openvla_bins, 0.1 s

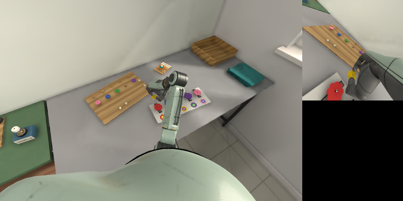R 23 -22 855, -1 58 81, -72 -57 40, 13, tips 22 34 129, 24 78 131, 8 54 75, -13 52 67. Base. Head 24 54. Camera 741, 0 -59 -81

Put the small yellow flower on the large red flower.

136 133 126 128 128 128 0 128 128 128 128 128 128 128 128 128 128 128 128 128 128 128 128 128
